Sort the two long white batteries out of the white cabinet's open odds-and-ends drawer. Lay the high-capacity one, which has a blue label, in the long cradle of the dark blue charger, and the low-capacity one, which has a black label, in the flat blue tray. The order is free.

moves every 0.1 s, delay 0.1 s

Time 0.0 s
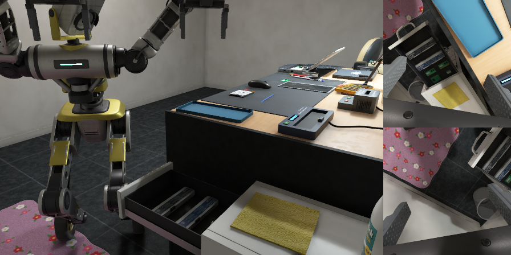C520 R420511439500600500599500515110e360479473 L509512473500600500599500514110e496480540

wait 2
L502501501499500501500
L506501503498499502500
L510502505497498502500
L513504507496498503500
L515506508494497505500e508511513
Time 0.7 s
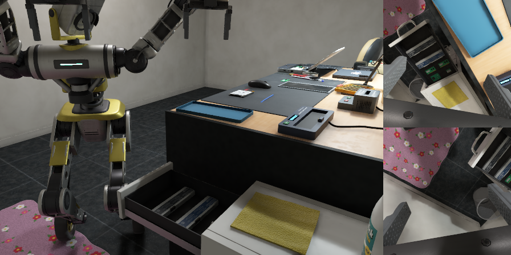C520 R420511439500600500599500515110e360479472 L513513475497600495599504516110e498483543

L518508509493497506500e509514515
L520510510492497507500e512518516
L522514510492497508500e514522516
L522517509491497509500
L522521506491498509500
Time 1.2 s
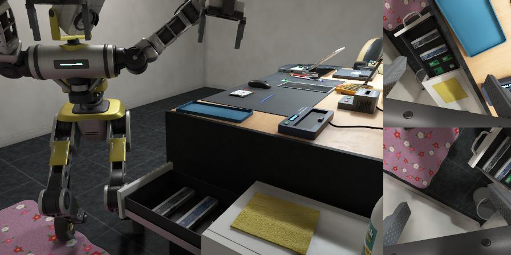C520 R420511439500600500599500515110e360479472 L523518480485597482596519520110e503490550

L520525503490499510500
L517529499490500511500
L514532493490501511500
L510534487490502511500e516538498
L505534481490504510500e516540492
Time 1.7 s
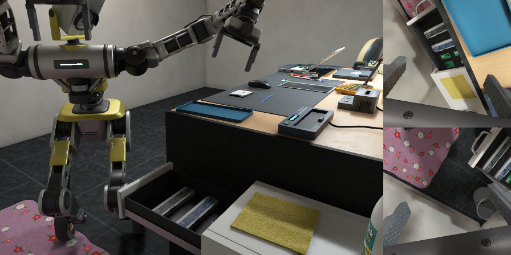C520 R420511439500600500599500515110e360479473 L532533479466587464590541515110e512509555

L499533473490506509500e514538486
L493531466491507508500e513536479
L487527461491509507500e512534473
L481522456491510506500e510527468
L475517452492511504500e506522464
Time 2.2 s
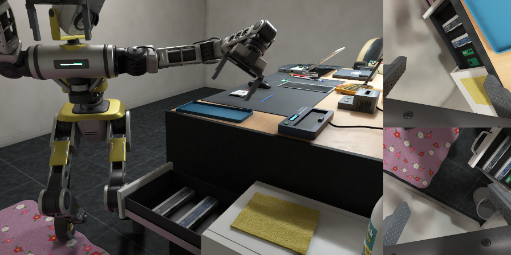C520 R420511439500600500599500515110e360479473 L529549462447573456583556494110e520529546

Re499500500 L470515451494513501500e504516459
L465515450496514498500e502511454
Re500500500 L462517452500515495500e498504451
L462522458504516492500e495498451
Re499499500 L466519464505515489500e491491453
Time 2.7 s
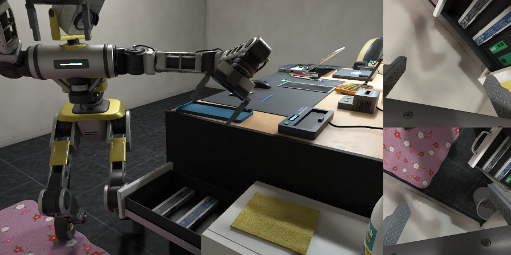C520 R420511439500600500599500515110e360478472 L509560434439573470579553468110e520536517

L469515469505514487500e488487455
L473510473505513484500e486483458
Re501502500 L478506476505512483500e483479463
L483501479504511482500e482478469
L488496482503510482500e481476473
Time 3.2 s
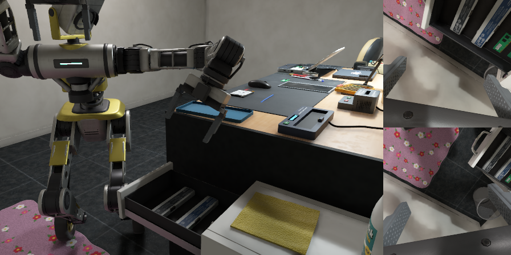C520 R420511439500600500599500515110e360479472 L496565420458590491582533453110e512527496

L492492484502508481500e481475477
L497490486501507482500e482476481
L499488489501506483500e483478485
L501487490501504485500e483479488
L502486492500503486500e485481490
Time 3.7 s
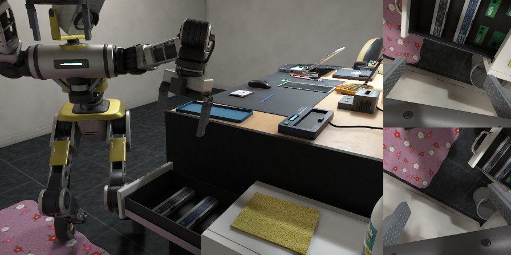C520 R420511439500600500599500515110e360479472 L494559413488599497582508443110e502514486

L503487494500503488500e487483493
L503489495500502491500
L503491496500501493500
L502495498
L500497499500500498500
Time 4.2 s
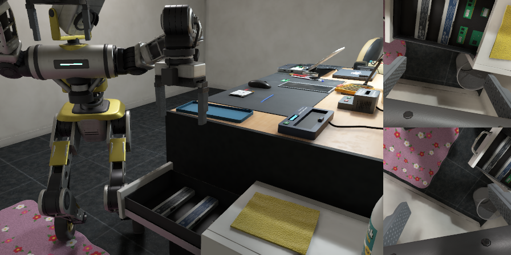C520 R420511439500600500599500515110e360479472 L495554410503600497580496440110e497509483

L500499500
hold
hold
L500502500500500500460
L500513500500500500460
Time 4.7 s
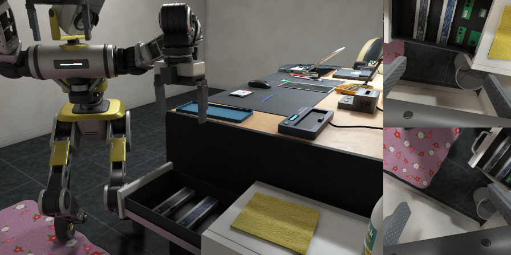C520 R420511439500600500599500515110e360479472 L495554410504600497580495440098e497508483

L500526500500500500468
L500539500e507512502
L500548500e507515501
L500553500e507519500
L500554500e506522498
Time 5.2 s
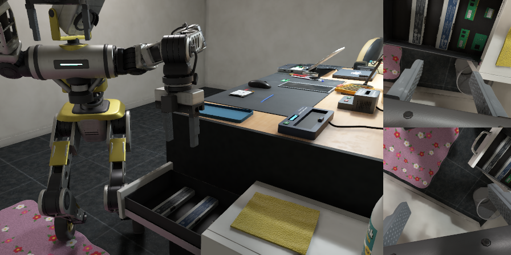C520 R420511439500600500599500515110e360479472 L495575410504600497580495440066e501516483

L500553500e504521498
L500552500e501519496
L500549500
L500544500
L500534500
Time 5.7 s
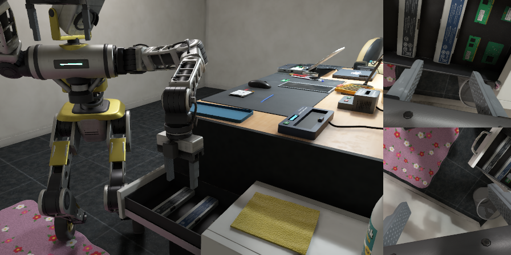C520 R420511439500600500599500515110e360479472 L495600410504600497580495440066e501525481

L500523499
L499511499
hold
hold
hold
L501509500
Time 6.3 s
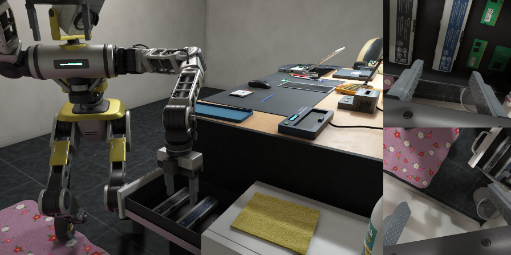C520 R420511439500600500599500515110e360479472 L495608410504600497580495440066e501530480

L501518500
L500529500
L500534500e494515494
L501533500
L500527499
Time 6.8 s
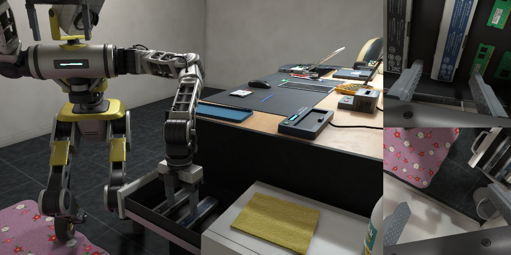C520 R420511439500600500599500515110e360479472 L495621410504600497580495440066e498538477

L500520500499501500500
L500515500
L501508500
hold
hold
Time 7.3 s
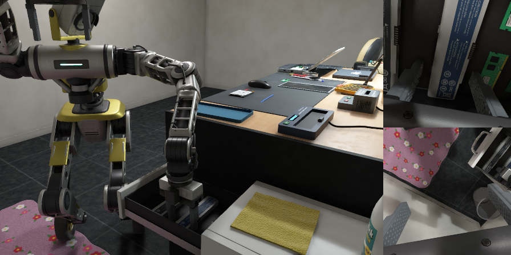C520 R420511439500600500599500515110e360479472 L495630410504600496580494440066e497542476

L500500500500499500500
L501501500
hold
hold
hold
L500500500500500500460
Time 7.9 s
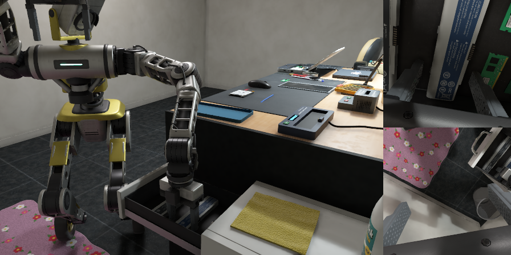C520 R420511439500600500599500515110e360479472 L496630410504600496580494440066e497542476

L500500500500500500460
L500500500500500500460
L500500500500500500490
L500500500500500500490
L500500500500500500490
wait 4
R500498500 L500498500
R500493500e500492500 L500493500e499492499
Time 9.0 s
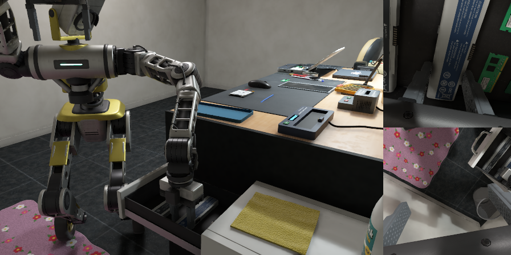C520 R420511439500600500599500515110e360479473 L495630410504600497580495440043e497542476

R500485500e499483500 L500484499e499483499
R499478500e500478500 L500476499e499477499
R500473500e502479501 L500471500e501475501
R500474500e503479501 L500472501e501475501
R500478501e500479500 L500476500e500477500
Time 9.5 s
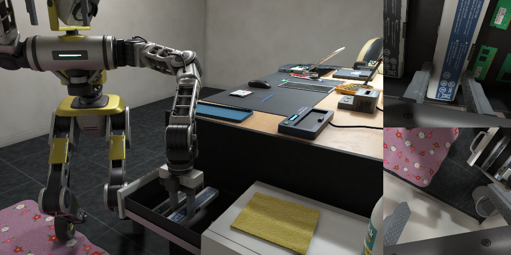C520 R420499439500600500599500515110e361469473 L495618410504600496580494440043e497531477

R500480500e499479500 L500479500e499479499
R500479500e500479500 L500479500e499479499
R500479500e500479500 L500478500e499479499
R500479500e500479500 L500478500e499478499
R500482500e498479499 L500481500e499480499
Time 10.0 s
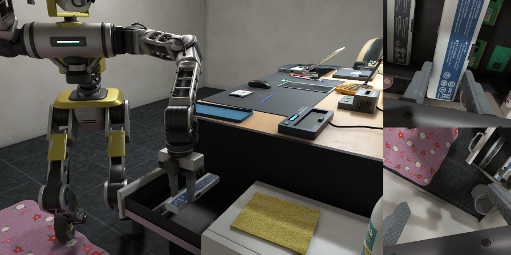C520 R420489439500600500599500515110e361459473 L495608410504600496580495440043e497522476

R500489500e496481499 L500487501e498485498
R499496500
hold
hold
hold
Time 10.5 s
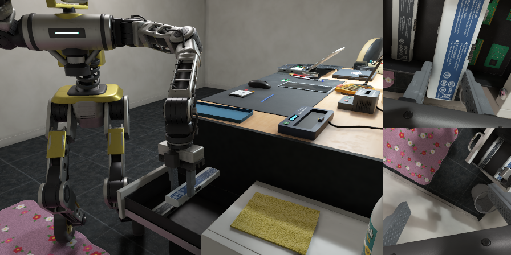C520 R420485439500600500599500515110e360452472 L495604410504600496580495440043e497516476

hold
L503486502
L507471505
L511457508500500499500
L513450511500500498500
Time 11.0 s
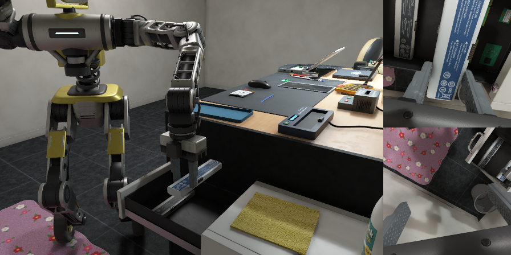C520 R420485439500600500599500515110e360452473 L498596411504600496580494440043e499512478

L517448514499500498500e518469524
L521449517499500498500
L526453521499500498500
L530457523499500497500
L534464527498500496500
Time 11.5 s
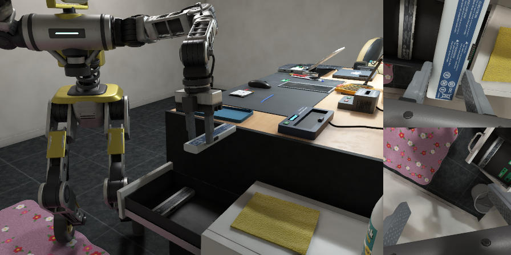C520 R420485439500600500599500515110e360452473 L511568422509599493580489441043e512497496

L537469529498501496500
L540476532498501496500
L542481533498500495500
L544487534497500495500
L544491534497500495500
